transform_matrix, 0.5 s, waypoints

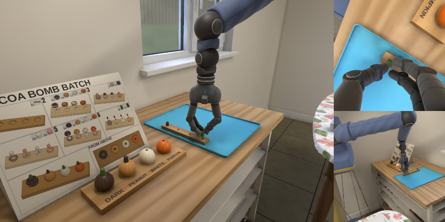R 670 -70 57, 0 0 -100, 77 64 0, 2, tips 0 -13 177, 15 14 178, -15 9 177. Base. Camera 173 450 415, 76 -54 -37, -58 -81 -1
matrix: -0.642 0.766 0.001 0.670 0.766 0.642 -0.004 -0.070 -0.004 -0.001 -1.000 0.057; gripper: 0.002; thumb: 0.000 -0.013 0.177; index: 0.015 0.014 0.178; middle: -0.015 0.009 0.177
base: 0.000 0.000 0.000

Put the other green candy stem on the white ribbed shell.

matrix: -0.640 0.768 -0.001 0.652 0.768 0.640 -0.004 -0.017 -0.002 -0.003 -1.000 0.138; gripper: 0.000; thumb: 0.000 -0.010 0.177; index: 0.015 0.012 0.177; middle: -0.015 0.008 0.177
